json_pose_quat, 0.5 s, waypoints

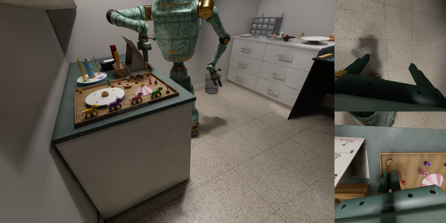R 424 -127 935, 0 0 -100, 51 86 0, 7. L -124 393 538, 8 46 -89, 84 45 31, 110. Base. Camera 1450 408 1233, -78 -30 -55, -32 94 -6
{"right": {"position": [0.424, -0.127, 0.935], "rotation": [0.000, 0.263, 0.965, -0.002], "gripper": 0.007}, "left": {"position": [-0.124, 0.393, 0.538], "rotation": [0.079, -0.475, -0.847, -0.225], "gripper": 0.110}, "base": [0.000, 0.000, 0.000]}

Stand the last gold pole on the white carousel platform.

{"right": {"position": [0.426, -0.131, 0.981], "rotation": [0.000, 0.267, 0.964, -0.003], "gripper": 0.005}}
